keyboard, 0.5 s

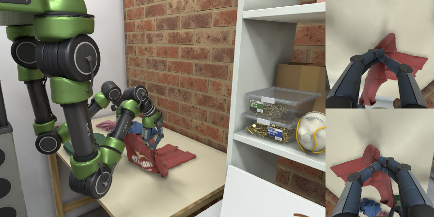R -42 427 945, 0 100 0, -89 0 -46, 0, tips 0 -6 145, 12 5 147, -12 7 146. L -188 439 1133, 1 100 1, 63 -1 77, 0, tips 0 4 144, 12 2 144, -12 -7 146. Base. Camera 587, 0 27 96, 100 0 0

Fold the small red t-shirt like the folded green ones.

R> a47 f51 s39 q1 L> a43 f44 s36 e1
